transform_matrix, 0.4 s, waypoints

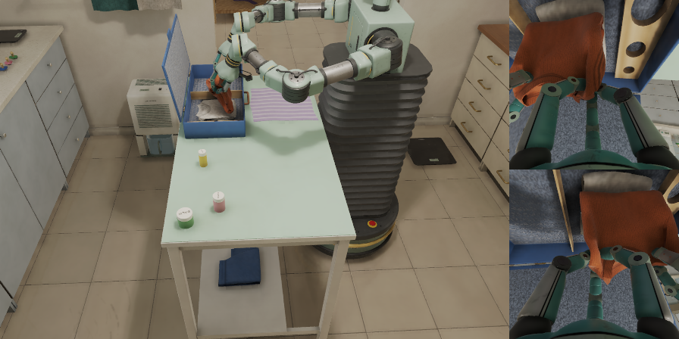R 659 -39 1000, 42 15 -89, 37 87 32, 7, tips 0 -6 147, 15 9 144, -7 7 148. L 666 88 999, 41 -20 -89, -34 87 -36, 5, tips 0 4 148, 14 -9 144, -6 -8 148. Base. Camera 580 1561 1855, -3 -75 -66, -100 5 -1
right matrix: -0.825 0.373 0.424 0.659 0.468 0.871 0.146 -0.039 -0.315 0.319 -0.894 1.000; gripper: 0.007; thumb: 0.000 -0.006 0.147; index: 0.015 0.009 0.144; middle: -0.007 0.007 0.148
left matrix: -0.842 -0.345 0.414 0.666 -0.454 0.868 -0.202 0.088 -0.290 -0.358 -0.888 0.999; gripper: 0.005; thumb: 0.000 0.004 0.148; index: 0.014 -0.009 0.144; middle: -0.006 -0.008 0.148
base: 0.000 0.000 0.000

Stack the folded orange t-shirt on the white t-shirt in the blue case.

right matrix: -0.827 0.374 0.420 0.659 0.465 0.874 0.137 -0.039 -0.316 0.309 -0.897 0.993; gripper: 0.000; thumb: 0.000 0.003 0.142; index: 0.014 0.008 0.143; middle: 0.006 -0.003 0.140
left matrix: -0.841 -0.346 0.415 0.667 -0.454 0.869 -0.196 0.088 -0.293 -0.354 -0.888 0.992; gripper: 0.000; thumb: 0.000 -0.007 0.142; index: 0.009 -0.005 0.142; middle: 0.004 0.003 0.140
